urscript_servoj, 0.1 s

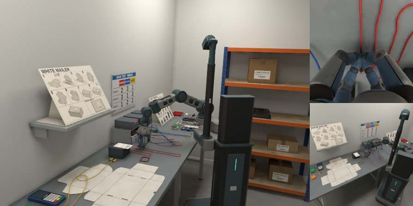R joints -35 -70 59 61 6 56 -6, 79 608 29, 4 7 -100, -27 96 6, 0, tips 0 -8 158, 9 0 158, 0 9 158, -9 0 158. Torso joints 585. Base. Camera -1760 816 731, 97 -15 -20, -15 -99 3
servoj([-0.6136, -1.2232, 1.0255, 1.0682, 0.1026, 0.9828, -0.0968])
rq_move(255)
set_thumb([0.000, -0.008, 0.158])
set_index([0.009, 0.000, 0.158])
set_middle([0.000, 0.009, 0.158])
set_ring([-0.009, 0.000, 0.158])
set_torso([0.585])
set_base([0.000, 0.000, 0.0000])

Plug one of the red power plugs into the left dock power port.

servoj([-0.5963, -1.2459, 1.0040, 1.0450, 0.1111, 1.0273, -0.1012])
set_thumb([0.000, 0.030, 0.126])
set_index([-0.042, 0.000, 0.104])
set_middle([0.000, -0.041, 0.105])
set_ring([0.043, 0.000, 0.104])
set_torso([0.583])
set_base([0.000, 0.000, 0.0001])
